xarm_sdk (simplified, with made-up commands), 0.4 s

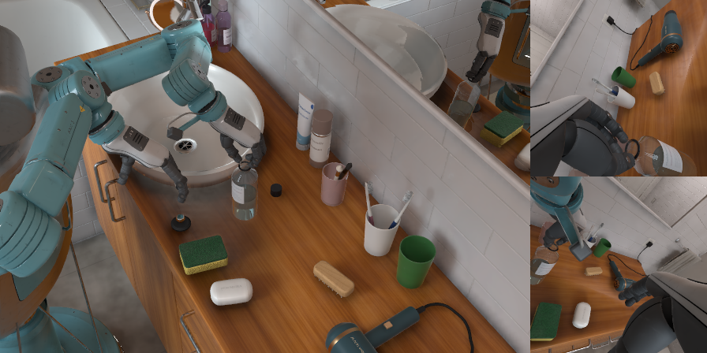R 408 39 294, 0 0 -100, 100 0 0, 96, tips 15 -12 123, 21 106 124, 4 106 125. L 524 233 213, 0 21 -98, -100 0 0, 9, tips 15 -35 124, 21 -64 125, 4 -53 124. Camera 820 -740 1190, -18 68 -71, 96 27 2
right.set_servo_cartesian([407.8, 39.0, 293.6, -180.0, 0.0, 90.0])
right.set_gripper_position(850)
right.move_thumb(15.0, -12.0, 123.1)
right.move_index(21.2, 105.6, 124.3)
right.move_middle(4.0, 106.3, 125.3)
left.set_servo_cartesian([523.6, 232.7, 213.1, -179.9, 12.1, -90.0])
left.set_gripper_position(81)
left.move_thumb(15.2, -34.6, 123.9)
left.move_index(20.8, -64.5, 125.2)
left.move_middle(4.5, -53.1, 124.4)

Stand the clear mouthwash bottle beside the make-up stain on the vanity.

right.set_servo_cartesian([407.6, 38.9, 293.8, -180.0, 0.0, 90.0])
left.set_servo_cartesian([526.1, 207.9, 176.9, -179.8, 12.0, -90.1])
left.set_gripper_position(0)
left.move_thumb(16.7, -49.7, 118.7)
left.move_index(20.4, -51.0, 121.1)
left.move_middle(4.6, -50.8, 123.8)
